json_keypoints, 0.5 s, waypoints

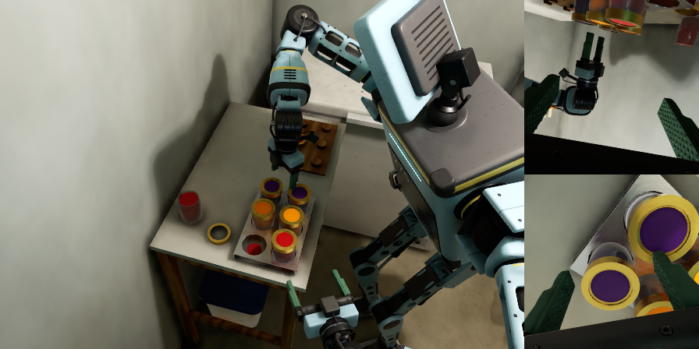R 404 -184 134, 1 0 -100, -36 93 -1, 80. L 443 198 194, 2 -98 -20, 100 2 0, 100. Base. Camera 666 602 1054, -16 -65 -74, -97 23 1
{"right": {"points": [403.0, -183.1, 253.5, 422.2, -230.1, 133.9, 386.4, -137.2, 133.1]}, "left": {"points": [440.0, 316.0, 217.8, 502.4, 199.7, 194.4, 382.8, 197.1, 193.9]}, "base": [0.0, 0.0, 0.000]}

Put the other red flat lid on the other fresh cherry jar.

{"right": {"points": [325.6, -372.2, 231.6, 352.5, -416.1, 112.4, 300.5, -331.3, 110.9]}, "left": {"points": [440.0, 316.0, 217.4, 502.4, 199.7, 194.0, 382.9, 197.1, 193.6]}}
